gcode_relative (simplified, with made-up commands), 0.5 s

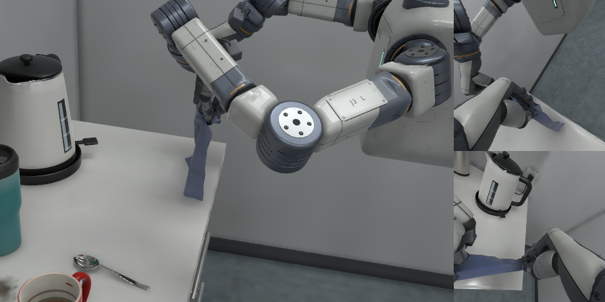R 433 -23 187, 1 4 -100, 95 -32 0, 0, tips 15 36 125, 21 49 125, 4 48 125, -13 47 121, -28 49 109. L 398 131 188, 0 -1 -100, 49 87 0, 0, tips 15 -41 123, 21 -56 125, 4 -56 125, -12 -52 122, -28 -54 109. Camera 310 1036 628, 5 -87 -49, -99 -12 11

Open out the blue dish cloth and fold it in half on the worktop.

T1 G91 G1 X-73.7 Y-8.5 Z40.9 A0.4 B0.4 C-21.9 S0.2
T2 G91 G1 X-44.1 Y-0.9 Z41.8 A-0.3 B0.2 C1.5 S0.2
T2 M100 (middle) 0.0 1.1 -0.4
